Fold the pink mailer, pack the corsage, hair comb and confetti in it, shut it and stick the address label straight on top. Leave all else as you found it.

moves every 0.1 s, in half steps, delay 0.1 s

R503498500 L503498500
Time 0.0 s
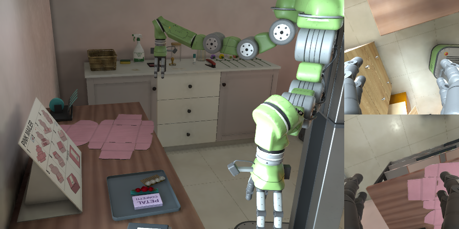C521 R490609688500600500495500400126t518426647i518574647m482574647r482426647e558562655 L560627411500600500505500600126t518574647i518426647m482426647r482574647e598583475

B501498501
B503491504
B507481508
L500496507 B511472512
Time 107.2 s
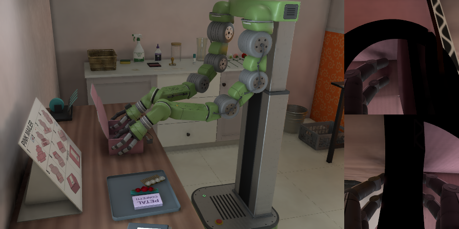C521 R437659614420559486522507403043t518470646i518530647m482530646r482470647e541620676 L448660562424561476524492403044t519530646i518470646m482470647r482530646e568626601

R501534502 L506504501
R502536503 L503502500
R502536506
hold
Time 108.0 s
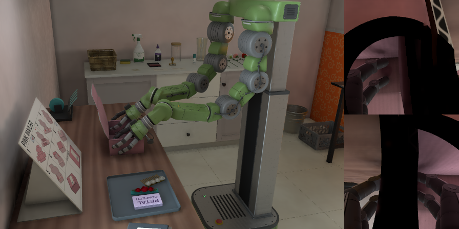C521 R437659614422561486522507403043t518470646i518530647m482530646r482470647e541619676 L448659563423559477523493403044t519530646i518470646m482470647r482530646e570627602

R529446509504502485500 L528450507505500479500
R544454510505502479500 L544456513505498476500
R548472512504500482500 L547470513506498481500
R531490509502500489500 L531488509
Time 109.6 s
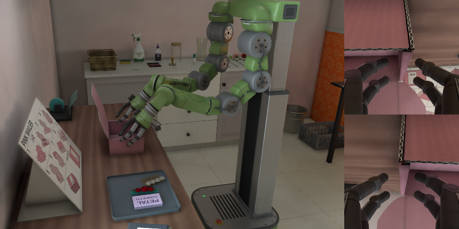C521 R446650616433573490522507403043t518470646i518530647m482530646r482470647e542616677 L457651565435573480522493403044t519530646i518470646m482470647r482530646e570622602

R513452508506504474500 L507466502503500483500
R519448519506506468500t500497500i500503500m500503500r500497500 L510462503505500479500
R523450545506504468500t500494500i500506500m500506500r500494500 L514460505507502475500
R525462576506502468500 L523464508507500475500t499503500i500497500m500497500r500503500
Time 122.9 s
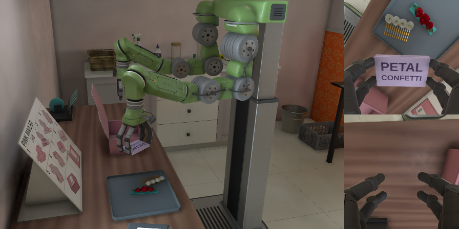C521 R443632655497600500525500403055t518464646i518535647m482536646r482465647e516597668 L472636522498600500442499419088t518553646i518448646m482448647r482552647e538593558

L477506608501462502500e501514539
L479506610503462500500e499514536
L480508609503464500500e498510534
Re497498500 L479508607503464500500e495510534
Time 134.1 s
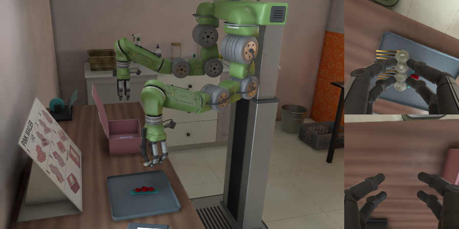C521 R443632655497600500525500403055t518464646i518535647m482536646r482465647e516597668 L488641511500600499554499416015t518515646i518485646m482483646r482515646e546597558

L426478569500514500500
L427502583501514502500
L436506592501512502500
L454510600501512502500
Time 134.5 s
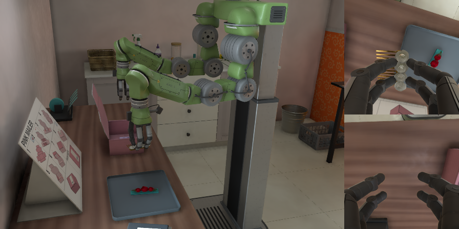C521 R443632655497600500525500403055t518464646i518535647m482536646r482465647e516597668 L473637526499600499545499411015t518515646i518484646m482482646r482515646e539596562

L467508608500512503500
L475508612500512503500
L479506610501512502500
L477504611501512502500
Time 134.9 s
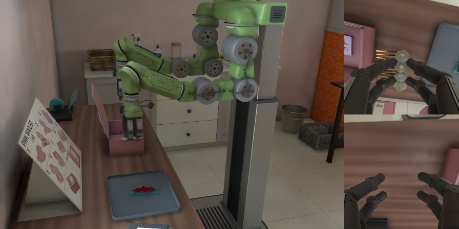C521 R443632655497600500525500403055t518464646i518535647m482536646r482465647e516597668 L466639548498600498537499407015t518515646i518484646m482482646r482515646e539597570

L474500610501512502500
L473498609501512502500
L473496609501512502500
L474496610501512502500
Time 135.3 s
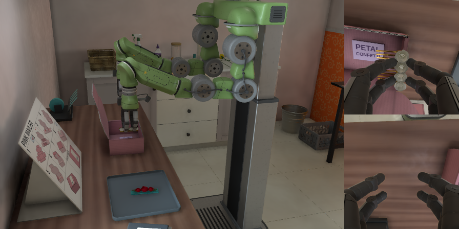C521 R443632655497600500525500403055t518464646i518535647m482536646r482465647e516597668 L461639569498600498530499405015t518515646i518484646m482482646r482515646e537596575

L473494606501512502500
L479496590501510502500
L486496565501508502500
L493498535
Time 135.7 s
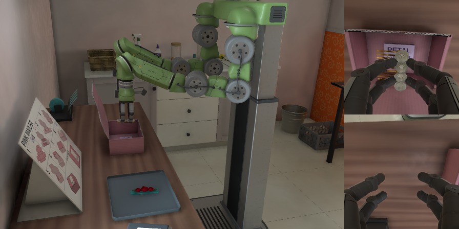C521 R443632655497600499525500403055t518464646i518535647m482536646r482465647e516597668 L455638592497600498521499402015t518515646i518484646m482482646r482515646e531594584

hold
hold
L503498498
hold
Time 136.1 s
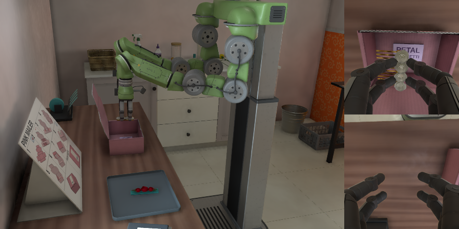C521 R443632655497600499525500403055t518464646i518535647m482536646r482465647e516597668 L454638595497600498520499402015t518515646i518484646m482482646r482515646e530593585

hold
L502514499
L503530498
L503548498
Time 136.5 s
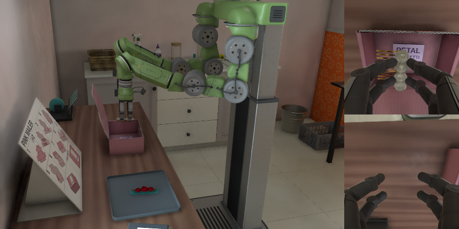C521 R443632655497600499525500403055t518464646i518535647m482536646r482465647e516597668 L454641595497600499520499402015t518515646i518484646m482482646r482515646e531595584

L503560498
L503566498
L503564498501500502500
L502550499
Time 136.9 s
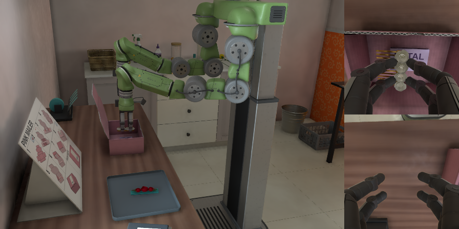C521 R443632655497600499525500403055t518464646i518535647m482536646r482465647e516597668 L454653595497600499520499402015t518515646i518484646m482482646r482515646e532600584

L502534499
L502520499
L503514500t500496499i500506498m500506498r500496499
L503510500t500499499i500502499m500502499r500499499
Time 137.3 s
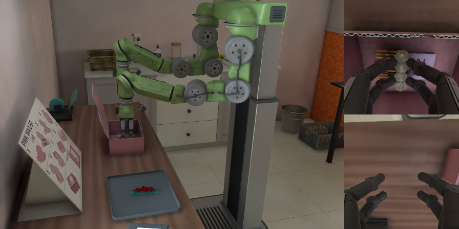C521 R443632655497600499525500403055t518464646i518535647m482536646r482465647e516597668 L454661595496600499520500402015t518515647i518484646m482482646r482515646e532605584

L503508500t500501500i500499500m500499500r500501500
Lt500501500i500498500m500498500r500501500
Lt500502500i500498500m500498500r500502500
Lt500503500i500497500m500497500r500502500
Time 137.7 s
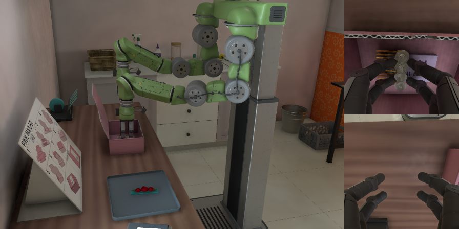C521 R443632655497600499525500403055t518464646i518535647m482536646r482465647e516597668 L454662595496600499520500402018t518517647i518483646m482481646r482517646e533605584

L502500499t500506500i500493500m500494500r500506500
Lt500506500i500492500m500495500r500506500
Li500491500m500498500
Li500493501
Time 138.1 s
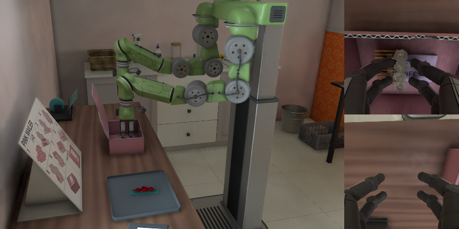C521 R443632655497600499525500403055t518464646i518535647m482536646r482465647e516597668 L454662595496600499520500402030t518523647i518477646m482476646r482522646e532605584

hold
Lr500501500
hold
Li500499501
L503490500
L503466500i500500501
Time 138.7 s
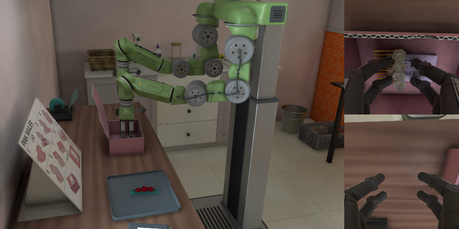C521 R443632655497600499525500403055t518464646i518535647m482536646r482465647e516597668 L454662595496600499520500402034t518524647i518474647m482476646r482524646e533605584

L503436500t500505500i500497500m500495500r500505500
L506408498i500498499e491464501
L511402485e494464495
L519422451t500502500
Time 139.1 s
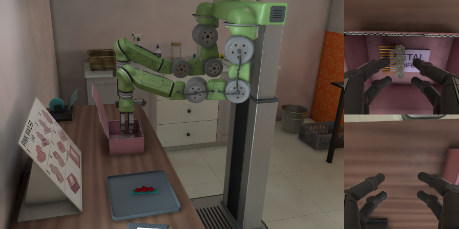C521 R443632655497600499525500403055t518464646i518535647m482536646r482465647e517596668 L454647594496600499520500402040t518528647i518471647m482473646r482528646e532599584

L526454417500502497500
L529480394
L529496387
L529502387
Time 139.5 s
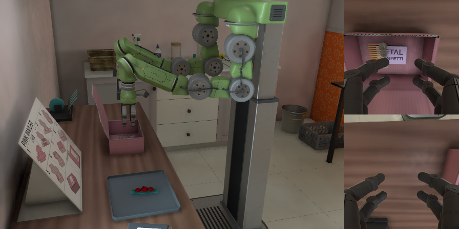C521 R443632655497600499525500403055t518464646i518535647m482536646r482465647e517596668 L460639577497600500519500402042t518529647i518471646m482472646r482529646e537597577

L527502388499500498500
L526498390499502498500
L526496390
L526494387
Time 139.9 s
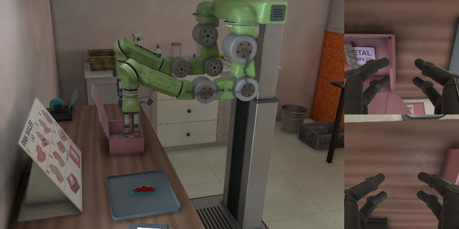C521 R443632655497600499525500403055t518464646i518535647m482536646r482465647e517596668 L464639556497600500519501402042t518529647i518471646m482472646r482529646e539597571

L525492388499500498500e491500460
L525490388e487498458
L525492388499502498500
L526494390
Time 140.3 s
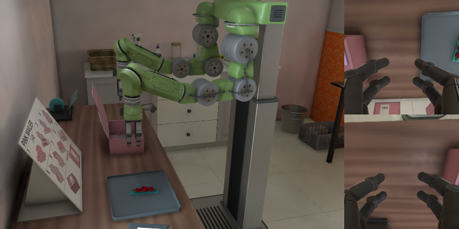C521 R443632655497600499525500403055t518464646i518535647m482536646r482465647e516597668 L469638532498600501518501402042t518529647i518471646m482472646r482529646e538597562

L526498390
L526502390497500500500
L525516395
L521542410499502498500
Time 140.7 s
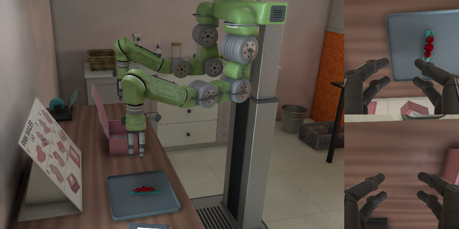C521 R443632655497600499525500403055t518464646i518535647m482536646r482465647e517597668 L475638505499600501517501401042t518529647i518471646m482472646r482529646e535596548

L518562430
L511564455
L506552478
L504526495
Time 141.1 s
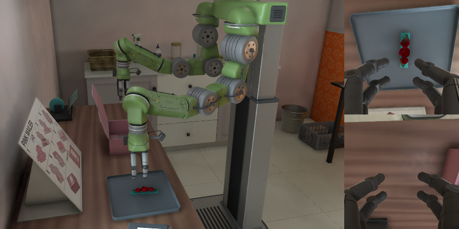C521 R443632654497600500525500403055t518464646i518535647m482536646r482465647e517597668 L478649492500600501516501401042t518529647i518471646m482472646r482529646e534601543

L501506502
hold
hold
hold
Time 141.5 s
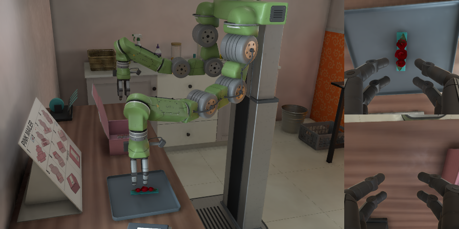C521 R443632655497600500525500403055t518464646i518535647m482536646r482465647e517597668 L478652491500600501516501401042t518529647i518471646m482472646r482529646e534603543

L501508502
L502516503
L502526503
L501534504
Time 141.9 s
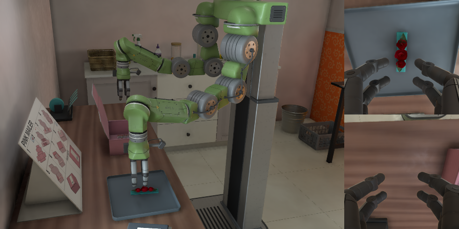C521 R443632654497600500525500403055t518464646i518535647m482536646r482465647e517597668 L478654491500600500516500401042t518529647i518471646m482472646r482529646e535604543

L501536502
L501536502
L501528502
L502520503
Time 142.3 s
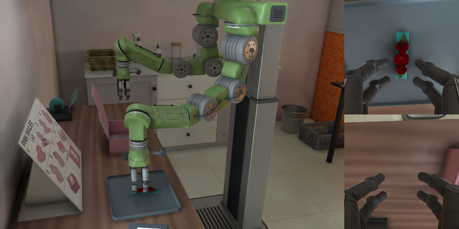C521 R443632655497600500525500403055t518464646i518535647m482536646r482465647e517597668 L478663491500600501516501401042t518529647i518471646m482472646r482529646e535608543

L502510503497500500500
hold
L501498502
Lt500497500i500502500m500502500r500498500
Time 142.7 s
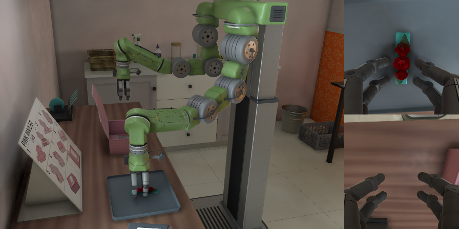C521 R443632655497600500525500403055t518464646i518535647m482536646r482465647e517597668 L478665492500600499516499401042t518529647i518471646m482472646r482529646e535609544

Lt500495500i500504500m500504500r500495500
Lt500495500
Lt500495500i500504500m500504500r500495500
Lt500495500i500504500m500504500r500496500
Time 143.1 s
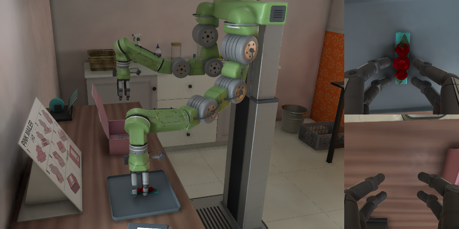C521 R443632655497600500525500403055t518464646i518535647m482536646r482465647e517597668 L478665492500600499516499401033t518524647i518475646m482475646r482524646e535609544

Lt500495500i500504500m500504500r500496500
Lt500495500i500504500m500504500r500496500
Lt500495500i500504500m500504500r500496500
Lt500495500i500504500m500504500r500496500
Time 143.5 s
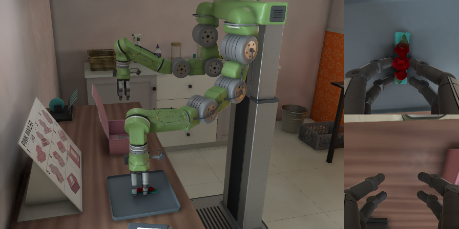C521 R443632655497600500525500403055t518464646i518535647m482536646r482465647e517597668 L478665492500600499516499401023t518518647i518479646m482480646r482520646e535609544

Lt500500499i500499500m500504500r500496500
Lt500501500i500499500m500504500r500496500
Lm500504500r500496500
Lm500504500r500496500
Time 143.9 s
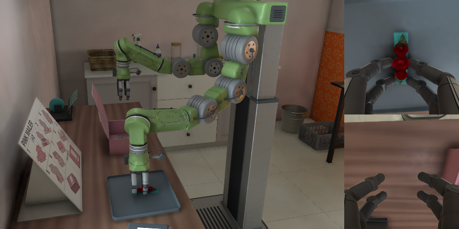C521 R443632655497600500525500403055t518464646i518535647m482536646r482465647e517597668 L478665492500600499516499401024t518518647i518478647m482483646r482516646e535608544

Lm500499500r500495500
Lt500496499i500505499m500504499r500496499
Lm500505498r500495498
Li500505499
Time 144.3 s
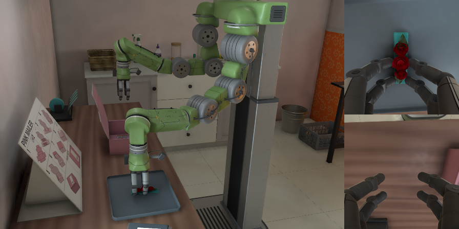C521 R443632655497600500525500403055t518464646i518535647m482536646r482465647e517597668 L478665492500600499516499401021t518517647i518479646m482483647r482514647e535608544

Lt500497499
hold
hold
L501474502
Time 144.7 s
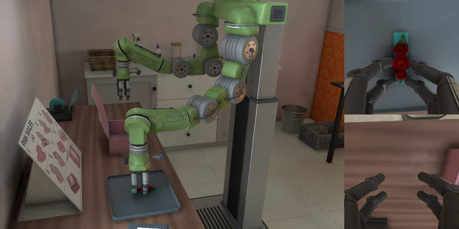C521 R443632655497600500525500403055t518464646i518535647m482536646r482465647e517597668 L478665492500600499516499401021t518517647i518480646m482484646r482513646e535608544

L501446502
L499416508
L499400518
L495396534501500502500m500503499r500499499
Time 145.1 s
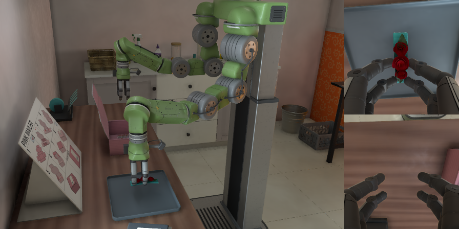C521 R443632654497600500525500403055t518464646i518535647m482536646r482465647e517597668 L478652492500600499516499401021t518517647i518480646m482485646r482512646e535604544

L491406549i500504499r500498499
L484436573m500504499
L481468596500498500500
L477494608
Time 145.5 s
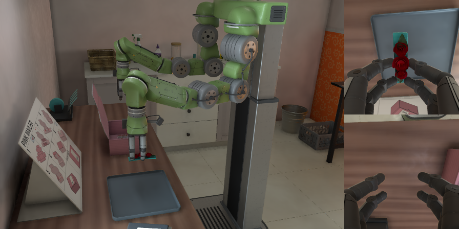C521 R443632655497600500525500403055t518464646i518535647m482536646r482465647e517597668 L475636504499600499517499401020t518517647i518480646m482485646r482512646e535595548

L477504611
L477508611503498500500
L479510610
L480510609
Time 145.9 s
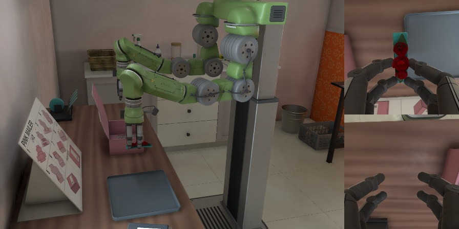C521 R443632655497600500525500403055t518464646i518535647m482536646r482465647e516597668 L470637530499600499518499402020t518517647i518480646m482485646r482512646e538596562

L480510611501500502500
L477506608
Re497498500 L473504606501498502500m500502499r500499500e492506533
L468502605
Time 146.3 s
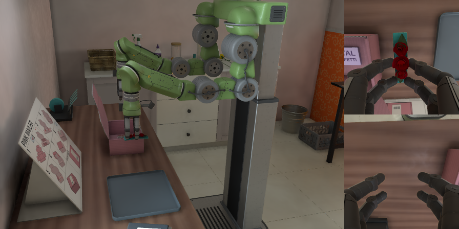C521 R443632655497600500525500403055t518464646i518535647m482536646r482465647e516596668 L464639553498600498519499402020t518517647i518480646m482485646r482512646e539596570

L462500604
L460496601501500502500
L459494597
L466496582
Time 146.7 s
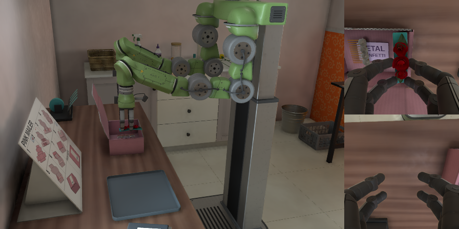C521 R443632655497600500525500403055t518464646i518535647m482536646r482465647e517596668 L456639574498600498519499402020t518517647i518480646m482485646r482512646e532594577

L475496560t500496498i500504498m500503499
L486496532
L497498510501498502500
hold
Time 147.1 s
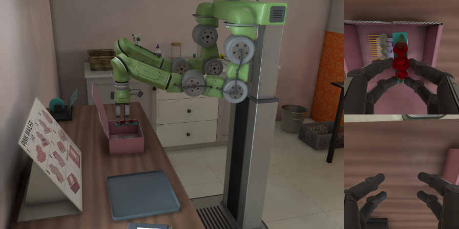C521 R443632655497600499525500403055t518464646i518535647m482536646r482465647e517596668 L452638583497600498519499402020t518516646i518481646m482485646r482512646e529593580

L503498498501500502500
L502500499
L502514499
L502530499
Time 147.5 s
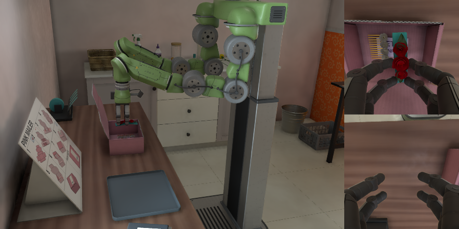C521 R443632655497600499525500403055t518464646i518535647m482536646r482465647e517596668 L452639583497600499520500402020t518516646i518481645m482485646r482512646e529594580

L502548499
L500560500
L500566497501500502500
L500562497
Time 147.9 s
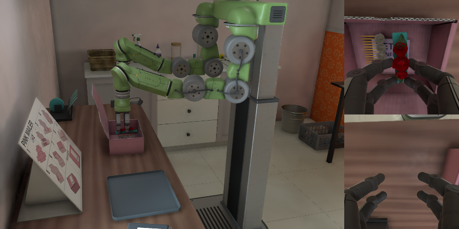C521 R443632655497600499525500403055t518464646i518535647m482536646r482465647e517596668 L451652582497600499520500402020t518516646i518481645m482485646r482512646e530600580

L502548499
L500534500
L502522499
L503516500t500498500i500502500m500502500
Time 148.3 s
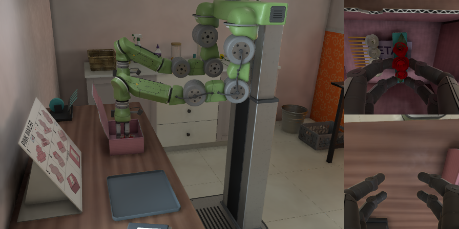C521 R443632655497600499525500403055t518464646i518535647m482536646r482465647e517596668 L451660582496600499520500402020t518516646i518481645m482485646r482512646e530604580

L503510500t500499500i500501500m500501500r500499500
L503508500t500501500i500499500m500499500r500501500
Li500499500m500499500r500502500
Lt500502500i500498500m500498500r500503500
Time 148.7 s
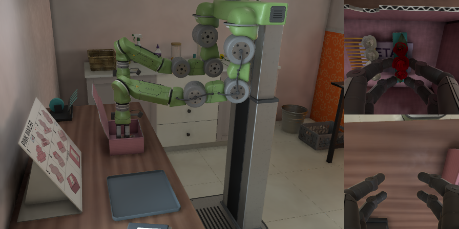C521 R443632655497600499525500403055t518464646i518535647m482536646r482465647e517596668 L451662582496600499520500402022t519518646i518479646m482484646r482513646e531605580

Lt500503500i500497500m500497500r500503500
L502498499t500506500i500494500m500493500r500508500
Lt500506500i500494500m500492500r500510500
Lt500505500i500496500m500493500r500509500
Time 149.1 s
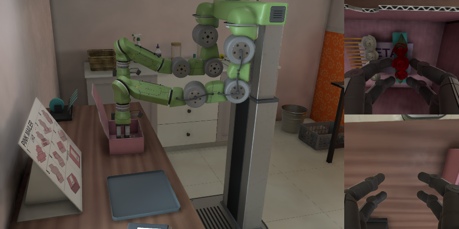C521 R443632655497600499525500403055t518464646i518535647m482536646r482465647e517596668 L451662582496600499520500402032t519523646i518475646m482479646r482520646e531605580

Li500499500
hold
Lt500501500m500499500
hold
L503494500
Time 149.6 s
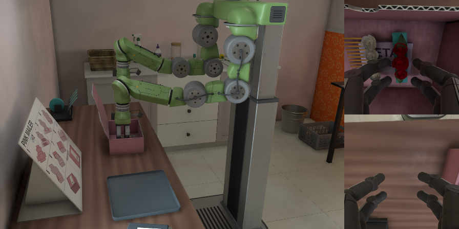C521 R443632655497600499525500403055t518464646i518535647m482536646r482465647e517596668 L451662582496600499520500402036t519526646i518473646m482475646r482525646e531605580

L503474500i500501501r500501501
L504448499t500503500i500497501m500496500r500504501
L514422502499500506500t500509500i500492500m500491500r500510500
L528406504498500514500t500509500i500491500m500490500r500509500e537484503
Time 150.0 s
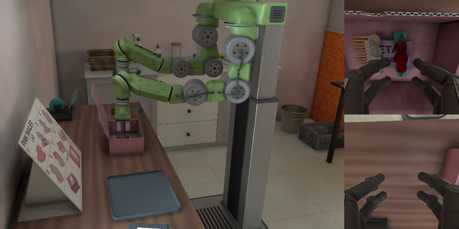C521 R443632655497600499525500403055t518464646i518535647m482536646r482465647e517596668 L451655582495600499520500402039t519527646i518473647m482473647r482527647e531603580

L550402503495500521500m500493500e563496501
L567408500495500524500
L578418498495500524500
L580426494495500524500
